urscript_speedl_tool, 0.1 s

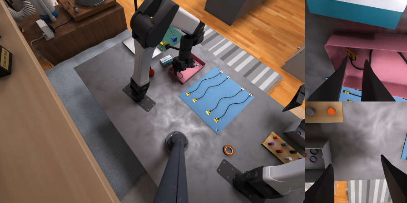R 594 507 160, -5 100 2, -77 -5 63, 75. L 141 595 459, 3 93 -38, 89 15 43, 27. Camera 1462, 0 91 41, 100 0 0

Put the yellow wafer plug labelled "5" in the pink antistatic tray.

speedl(in_tool([0.000, 0.000, 0.000, 0.00, 0.00, 0.00]), a=5) # right
rq_move(0) # right
speedl(in_tool([-0.038, 0.002, -0.129, -0.05, 0.00, 0.05]), a=5) # left
rq_move(164) # left
